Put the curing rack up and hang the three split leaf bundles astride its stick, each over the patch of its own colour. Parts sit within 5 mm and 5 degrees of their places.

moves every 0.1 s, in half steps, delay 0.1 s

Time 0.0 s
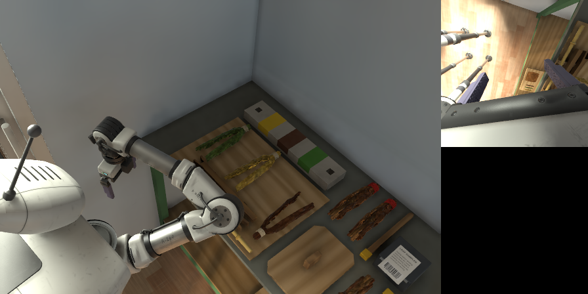C550 R433763438498600505542496591110e508725387

hold
R500496500
R500484500e500484500
R500470500e500468500
R500456500e500456500
R500446500e498452501
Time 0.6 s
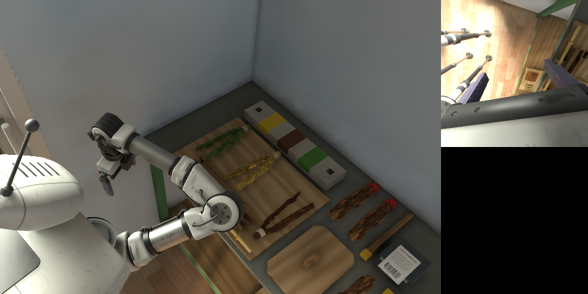C550 R433759438498600505542496591110e508722387

R500446500e498450501
R500450500e500450500
R500452500e500452500
R500452500e500452500
R500452500e500452500
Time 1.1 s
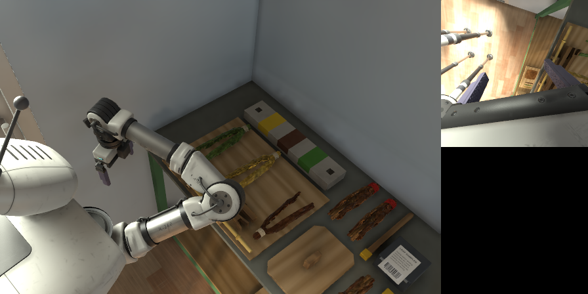C550 R433745438498600505542496591110e508709387

R500452500e500452500
R500454500e500452500
R500460500e500456500
R500472500e503464500
hold
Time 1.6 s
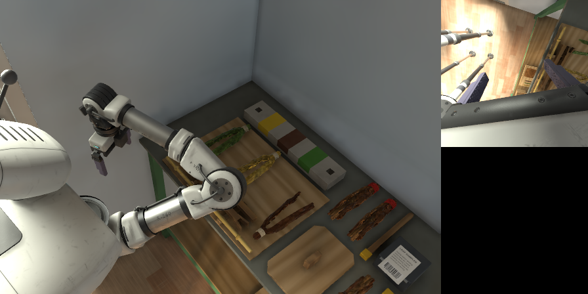C550 R433735438498600505542496591110e508697387

hold
hold
hold
hold
R500504500488512507460
R500508500476524518460
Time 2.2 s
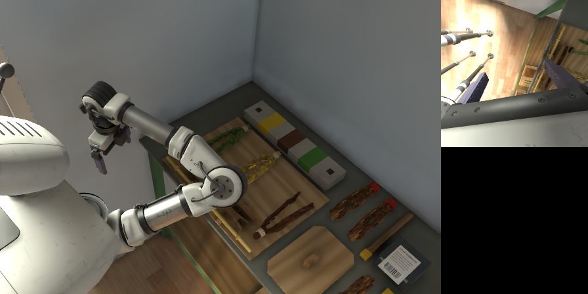C550 R433733438498600505542496591110e508695388

R501514502464534525460
R501516504458540530500
R500514506453544531500
R501514507452546533460
R502512509452546533460
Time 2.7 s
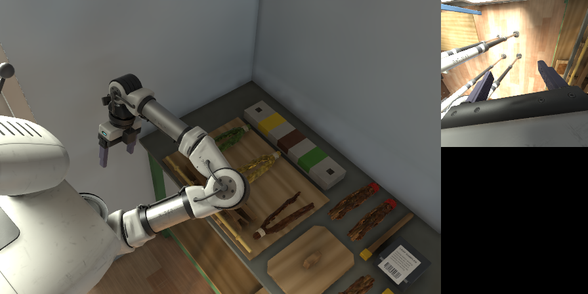C550 R433736438474594478563533570080e510700388

R502512509452546533463
R502510512450544531500
R502508514450542531500
R503508516450542531500
R504508517449542532500
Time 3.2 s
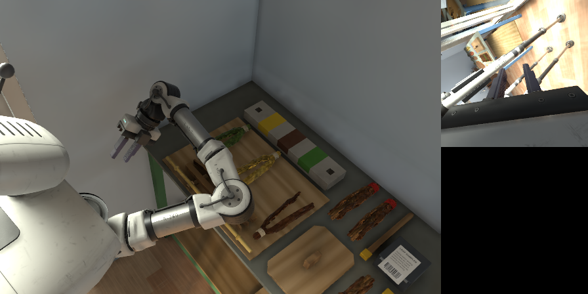C550 R433739440441571461567570525033e514712386

R505506519448542531500
R505506522448540531500e510542471
R509504524448538531500
R511504525446538532500
R513506528446538532500
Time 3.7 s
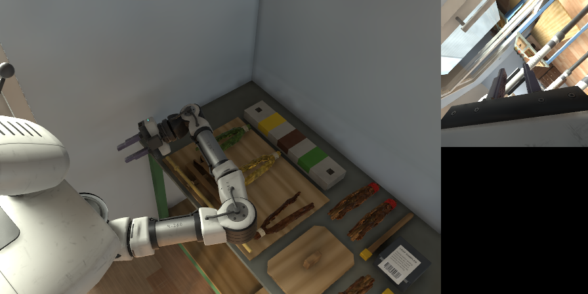C550 R435741446410527466540584462033e517724380

R513506528445538534500
R517506530446536535500
R519506531446536535500e500534453
R521508532445534534500e497532450
R523510533445534534500e496526449
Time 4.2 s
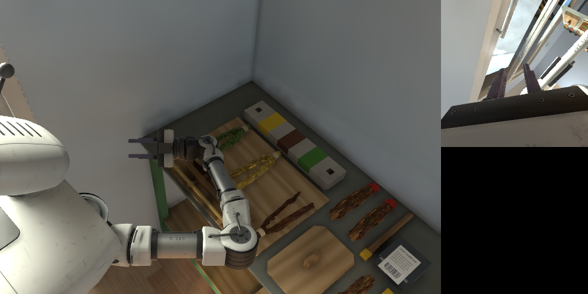C550 R439742453401487494497559420033e517736370

R526510533446534535500e493526445
R528514534444534536500
R531514534444532536500
R531518534444530536500
R534518534443530538500
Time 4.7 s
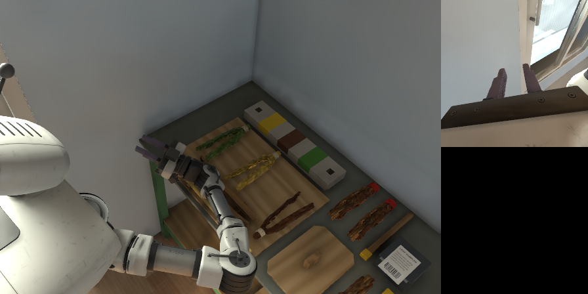C550 R445746462413465535460508409033e515742356

R535520533444530539500
R537522532444530539500
R537526529444530539500
R540528526443528540500
R541530523443526540500
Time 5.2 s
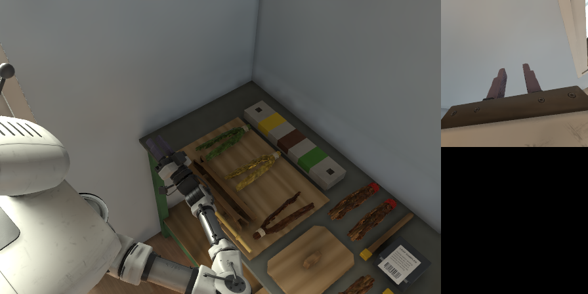C550 R455751470441466573446450433033e511747343

R544530521441526542500
R544532518442524543500
R544534512442524543500
R543538508442522543500
R541538499441520545500
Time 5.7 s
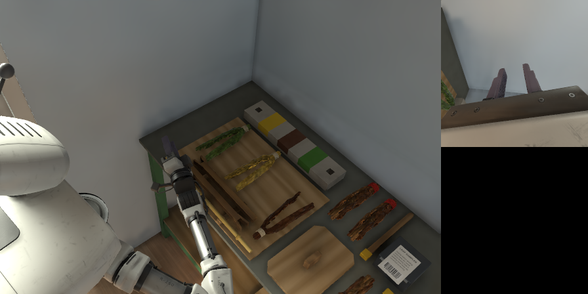C550 R466759475468492594464409480033e505756332

R540536492441520545500
R537534485441520545500
R533532477441520545500e511486507
R528530468441522545500e525454505
R525528458441522545500e528438500
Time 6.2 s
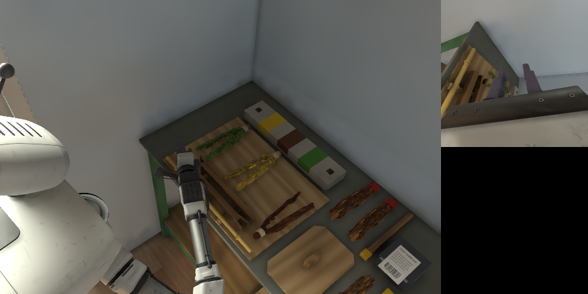C550 R475767473479531593504406533033e499768331

R519524448442522546500e525430492
R515520437441522547500e520432486
R512516422443524548500e505440475
R511516410445524549500e494448465
R509514396452524551500e474466444
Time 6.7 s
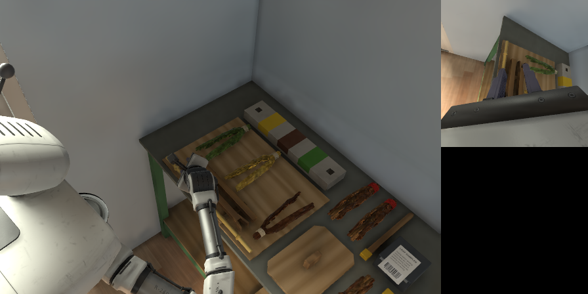C550 R480773458476565572548444568033e503753328

R510512387459526550500e456480430
R508508386472526544500
R506508395481524537500
R503506417489518527500
R501506442493512519500
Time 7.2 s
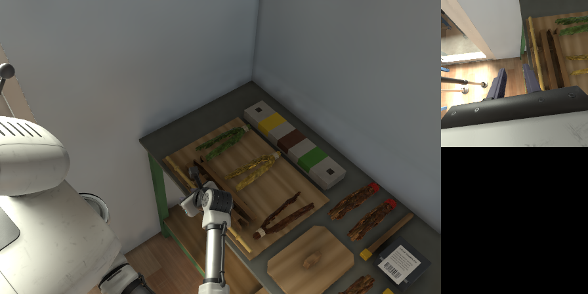C550 R482776431461572557576491564033e491749310

R501504470
R501502492500502503500
hold
R500500500
B501500500
B508502501
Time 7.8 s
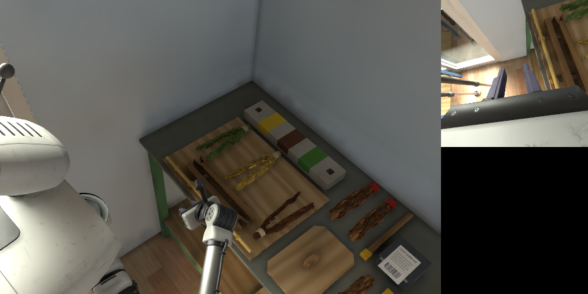C550 R482776423458570557580500560033e484751304

B521505502
B536509503
B549512504
B557513505
B560514505
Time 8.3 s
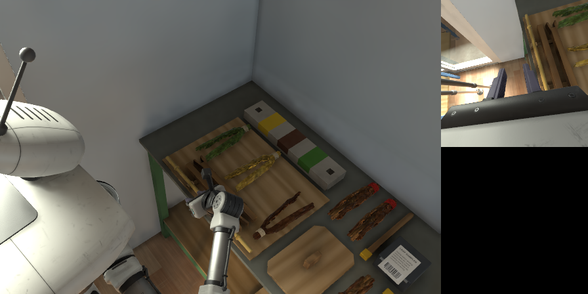C550 R488776435457570557580500560033e490751316

B558514505
B551512505
B540509504
B525506502
B510503501
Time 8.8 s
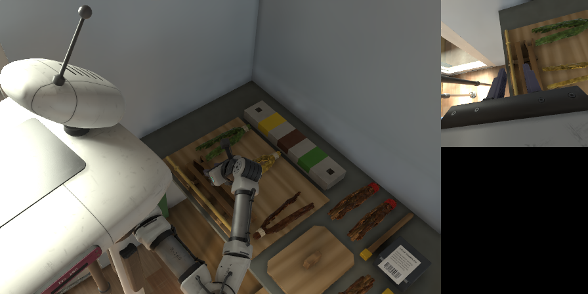C550 R499777460456571556579500562033e505751342

hold
hold
hold
hold
hold
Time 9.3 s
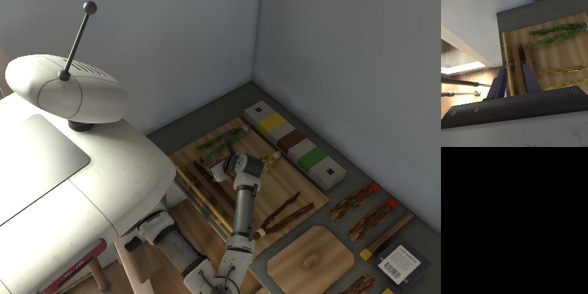C550 R501776464456571556579500562033e506751344

hold
hold
R498504501
R495524507
R488548514
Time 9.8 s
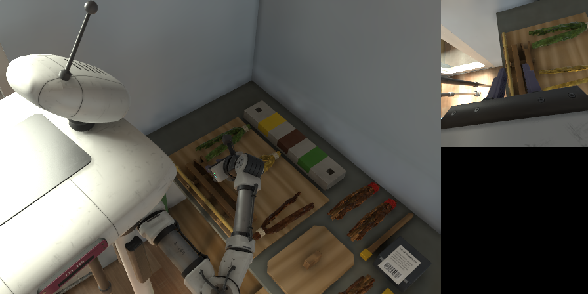C550 R501777464456571556579500562033e506751345

R482572522
R480588526
R480590526
R480584523
R485566520e504522515
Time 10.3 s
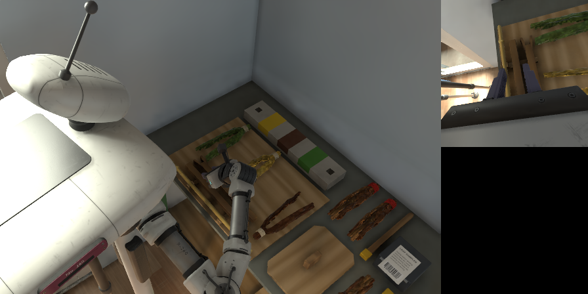C550 R497795469456570556578500562033e506760348

R488546514
R495524507
hold
hold
hold
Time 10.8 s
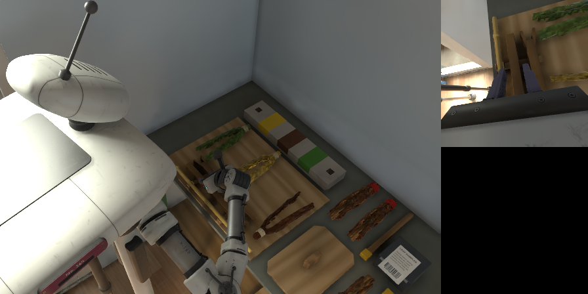C550 R494805472456571556579500562033e506763350

hold
R492516506
R486534514500502500500
R482542517
R487538516
R490532513
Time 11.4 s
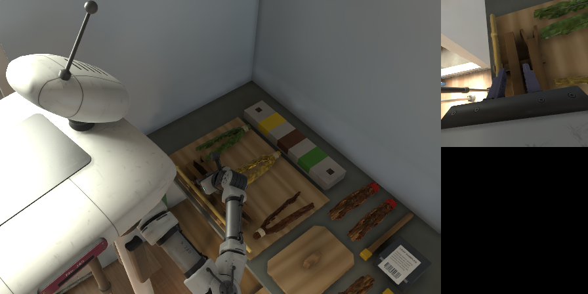C550 R492810474457570556579500561033e506766352

R493528511500500500467
R494518505
hold
hold
R500500500
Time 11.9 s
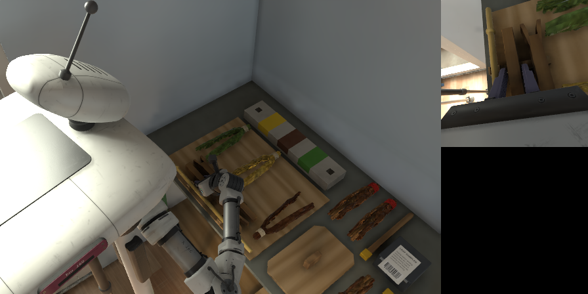C550 R490816477457570556579500561022e506769354

hold
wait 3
R503474500499500498500
R510446500498502497500
R537430499491502489500
R569432496483504482500
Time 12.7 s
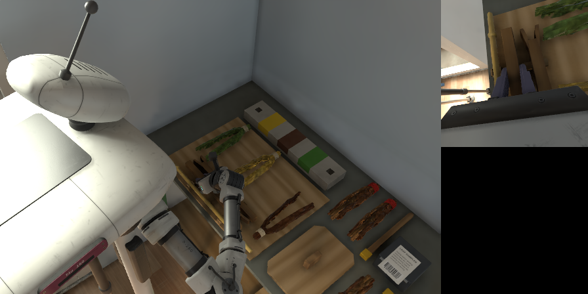C550 R491811477458571556579499561021e508767354

R592438496477504477500e561414528
R602446496476504476500e559404535
R606450495474506474500e551406539
R609450495475506472500e543408538
R610454494474506470500
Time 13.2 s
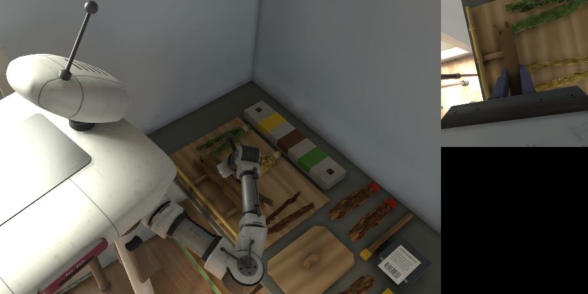C550 R510797476472585544581496559021e521746361

R612456496472506471500
R613458494472506471500
R615462493472506471500
R616468492471506470500e520428553
R619472492471506470500e517432560
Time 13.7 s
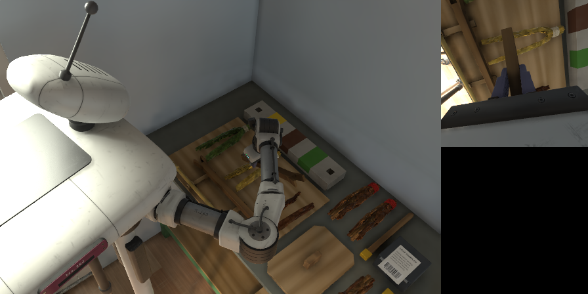C550 R539786474496597523582490556021e529726373

R620476494472506468500e515444564
R622482493471506467500e513454564
R622486493469506468500e512462570
R621490491469506468500e512472572
R621492491469506468500e510482574
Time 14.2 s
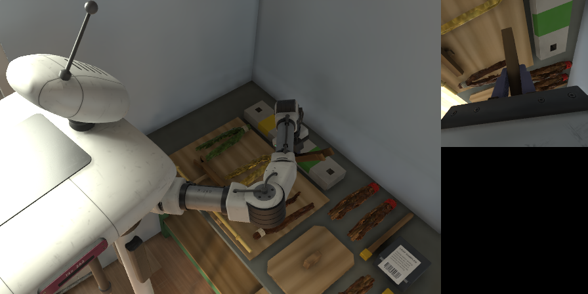C550 R572779472525597494581482556021e533713389

R620498494472506468500e510492577
R607516502477504475500
R587536510482502481500
R560544514
R535540515496500495500
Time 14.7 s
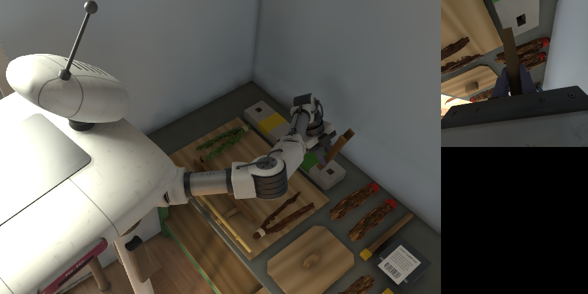C550 R600780472545585473579476556021e536713408

R515526509
hold
hold
hold
hold
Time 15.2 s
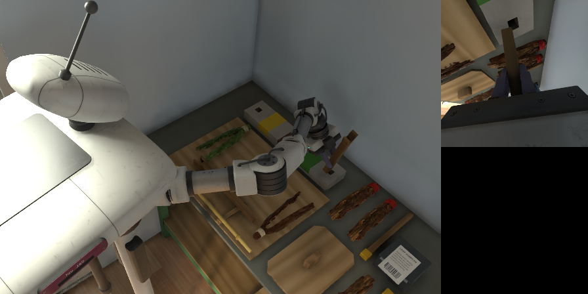C550 R604785474547583471579475557021e537718412

R511508507
R520514515
R525518518
R522516515e500512528
R515518509e499510518
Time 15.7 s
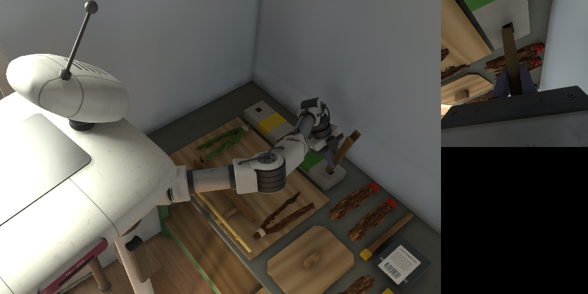C550 R608788477547584471579476557021e537720416

R507516502e501508507
R503514495e502508499
R507506489e501502494
R502504486
R495502491497500500500
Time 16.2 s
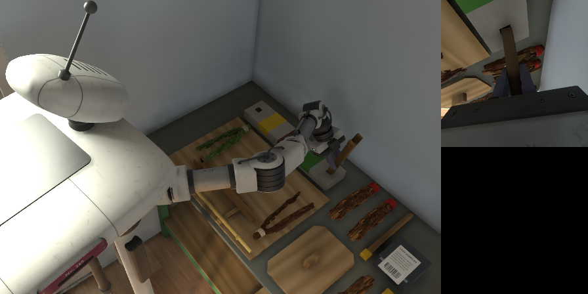C550 R610791476547584471578475557021e537722418

R496502501484500500500
R500504513470500504500
R502508522464502506500
R501516524464500506500
R500520526465500505500
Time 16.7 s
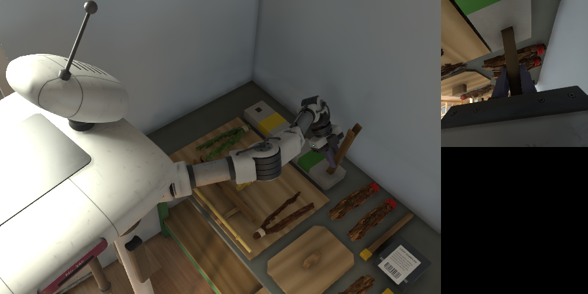C550 R610792479545578457579487560021e536724429

R500522526470500504500
R499524518481500502500
R497524510
R498522504
R498516504
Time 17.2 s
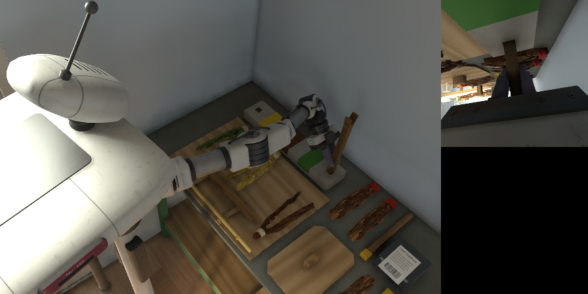C550 R611798483544570444579499561021e530734448

hold
hold
hold
R497508502502500503521
R497506502
hold
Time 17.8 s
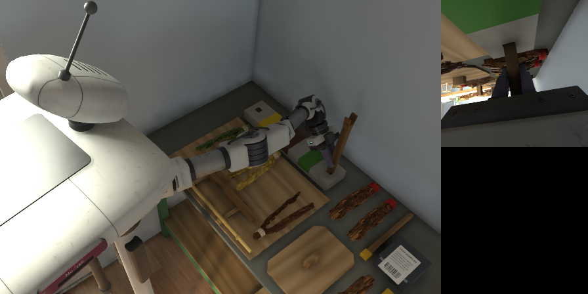C550 R611798483544570444579499561021e529735449

R500502500
hold
hold
hold
hold
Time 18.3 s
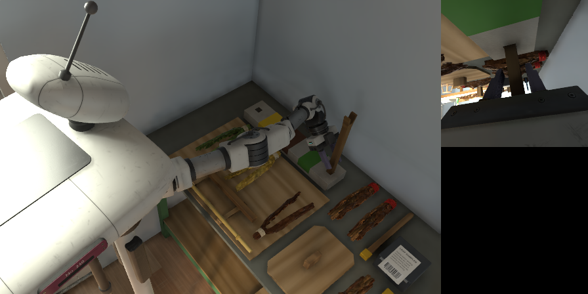C550 R610799483543571444579500561042e529735448

hold
hold
hold
hold
hold
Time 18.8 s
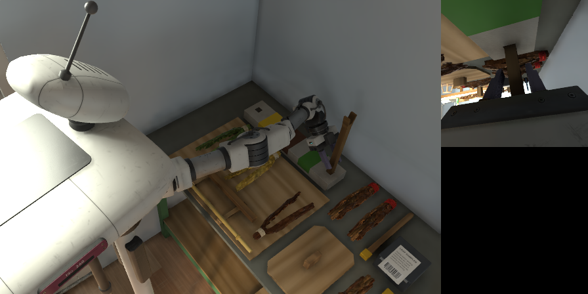C550 R610799483543571444579500561042e529735448

hold
hold
hold
hold
hold
hold
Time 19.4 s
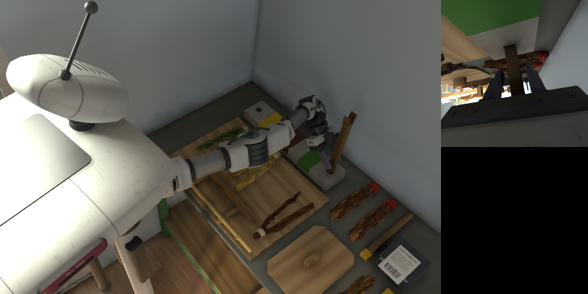C550 R610799483543571444579500561042e529735448

R487484516
R471468531501498504491
R449460535493486513500
R434464519483470524500e512448473
R426482497473456534500e517448454
R426500477468448541500e519458447
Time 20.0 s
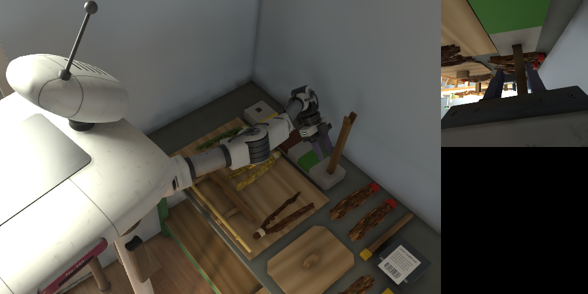C550 R601793489543572445572509569042e530729447

R425514467465444546500e516468446
R425514467463442547500e511468453
R424514466463442547500
R424514466465442546500
R425514467465442546500
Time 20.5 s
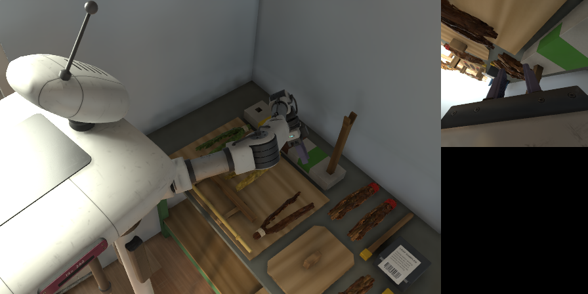C550 R584794483543572445528547584033e534719434

R425514467463442547500e503480475
R424516469463442547500e501480479
R425514467465442546500e501482482
R425514467465442546500e501486482
R425514467465442546500e499482486
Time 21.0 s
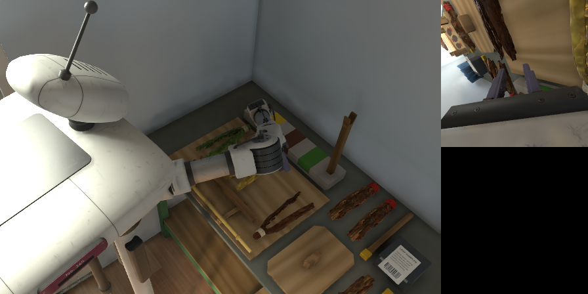C550 R563798474543572445458570558033e535714426

R424514469465442546500
R424514469464444544500
R425514467464444544500
R427514469465444546500
R427512469465442546500e498492501
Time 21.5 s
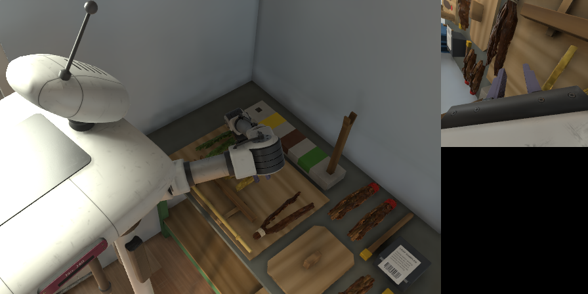C550 R543801466543572445416554504033e534712424

R427512469465442546500e498494507
R429512469465446543500e497498512
R436512471470452539500
R450510479476462531500
R465506485482472522500
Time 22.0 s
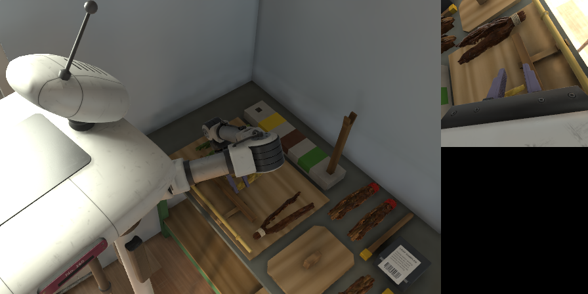C550 R527804459543571445413517454033e534711425

R481504492490484510500
hold
hold
hold
R505516493
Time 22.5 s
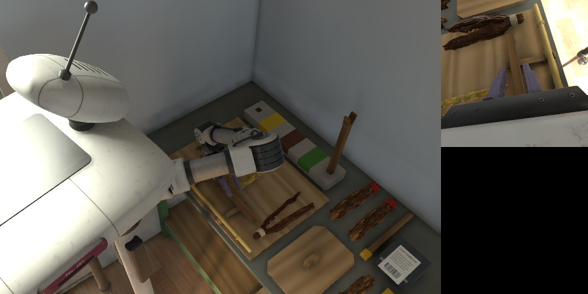C550 R521805456543571445421500438033e534712426

R510532484
R513540482
R512538483
R510534487
R507528489500500500467
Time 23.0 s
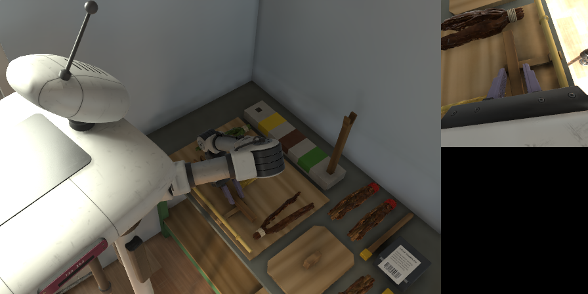C550 R523812453543571445421500439033e535716424

R505516493
R503506498
hold
hold
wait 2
R500474503e496476498
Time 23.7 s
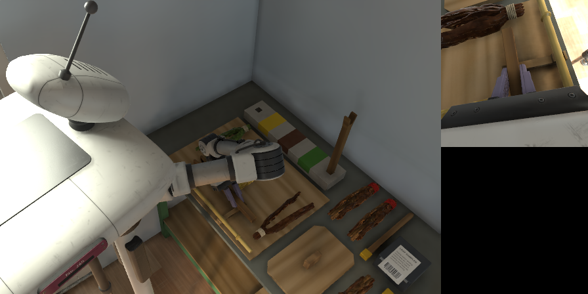C550 R524816452543571445421500439021e536718424

R500448510504500502500e493456491
R503432536512500506500
R506432562519498511500
R509438585525496516500
R509444598529494518500
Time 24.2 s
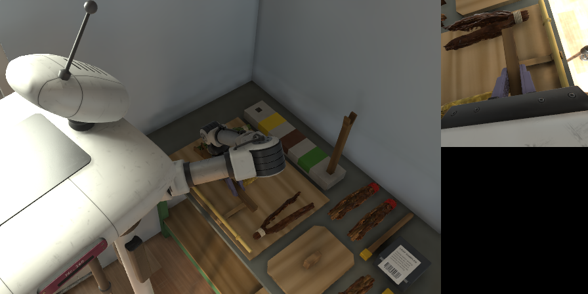C550 R524806456541575449421501438021e534709421

R508450603533494519500e496482485
R508452606535494518500e498490488
R509454608535496518500e501500492
R508456609535496518500e503510498
R509460611536494520500e504518502
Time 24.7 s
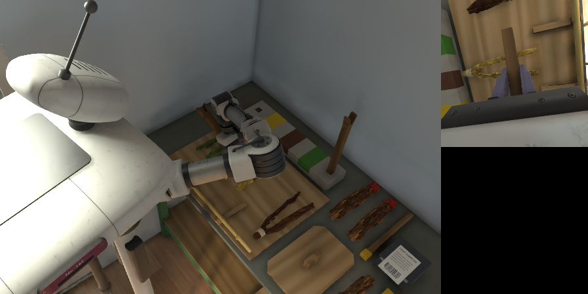C550 R527792482530591473424506436021e534706417

R509462611536494520500e506526508
R508466613536494520500e507532515
R508472616536494520500e506536523
R508478619537494521500e506544526
R508482619539494520500e505550529
